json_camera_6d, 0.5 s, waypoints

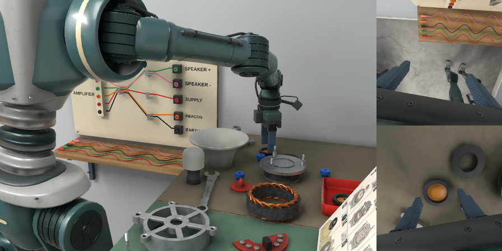R 251 61 1248, 2 95 31, 7 31 -95, 68. L -445 -214 1417, 2 95 31, 86 15 -49, 110. Base. Camera 481, -2 -95 -31
{"right": {"position": [0.251, 0.061, 1.248], "rotation": [0.997, -0.046, 0.061, 0.072, 0.313, -0.947], "gripper": 0.068}, "left": {"position": [-0.445, -0.214, 1.417], "rotation": [0.512, -0.275, 0.814, 0.859, 0.146, -0.491], "gripper": 0.110}, "base": [0.000, 0.000, 0.000]}

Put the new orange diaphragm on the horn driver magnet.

{"right": {"position": [0.255, 0.072, 1.254], "rotation": [1.000, -0.019, -0.021, -0.014, 0.314, -0.949], "gripper": 0.068}, "left": {"position": [-0.445, -0.214, 1.418], "rotation": [0.512, -0.275, 0.814, 0.859, 0.146, -0.491], "gripper": 0.110}, "base": [0.000, 0.000, 0.000]}
